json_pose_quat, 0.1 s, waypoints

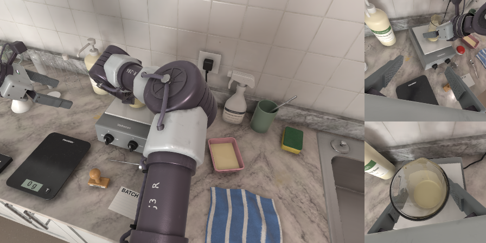R 698 84 129, 65 15 -75, 23 -97 0, 91. L 521 229 235, 58 -41 -71, -57 -82 0, 104. Camera 156 -230 665, 65 17 -74, 29 -96 4
{"right": {"position": [0.698, 0.084, 0.129], "rotation": [0.041, -0.929, -0.106, -0.352], "gripper": 0.091}, "left": {"position": [0.521, 0.229, 0.235], "rotation": [0.116, 0.881, -0.278, 0.365], "gripper": 0.104}}

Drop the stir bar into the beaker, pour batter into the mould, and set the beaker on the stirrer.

{"right": {"rotation": [0.042, -0.931, -0.102, -0.349]}, "left": {"rotation": [0.116, 0.881, -0.276, 0.365]}}
